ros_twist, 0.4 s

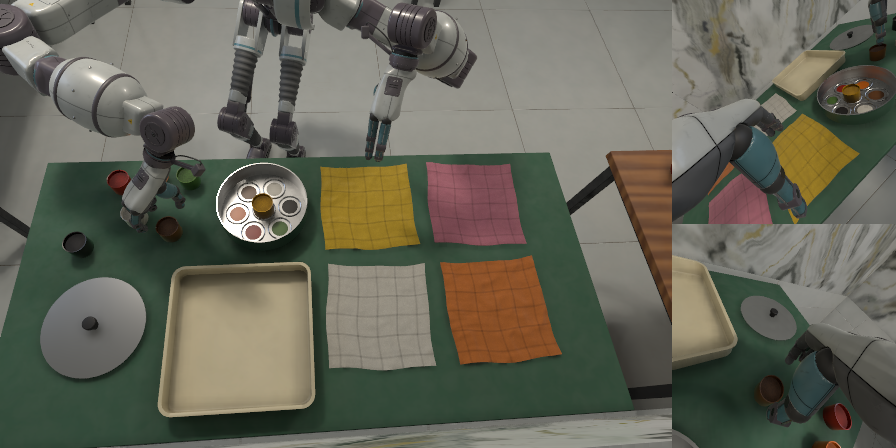R 786 5 908, -1 1 -100, 81 -59 -1, 54, tips 22 7 153, 22 109 155, 9 54 93. L 477 479 1010, 0 0 -100, -100 0 0, 119, tips 21 13 152, 30 -130 154, 6 -130 154. Base. Camera 1148 477 1850, -43 -5 -90, -22 97 5

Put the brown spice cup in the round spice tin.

right_twist: {linear: {x: 0.003, y: -0.006, z: -0.029}, angular: {x: 0.00, y: 0.00, z: 0.00}}
right_gripper: {position: 0.054}
right_thumb: {thumb_x: 0.000, thumb_y: 0.000, thumb_z: 0.000}
right_index: {index_x: 0.000, index_y: 0.000, index_z: 0.000}
right_middle: {middle_x: 0.000, middle_y: 0.000, middle_z: 0.000}
left_twist: {linear: {x: 0.000, y: 0.000, z: 0.000}, angular: {x: 0.00, y: 0.00, z: 0.00}}
left_gripper: {position: 0.119}
left_thumb: {thumb_x: 0.000, thumb_y: 0.000, thumb_z: 0.000}
left_index: {index_x: 0.000, index_y: 0.000, index_z: 0.000}
left_middle: {middle_x: 0.000, middle_y: 0.000, middle_z: 0.000}
cmd_vel: {linear: {x: 0.000, y: 0.000}, angular: {z: 0.000}}
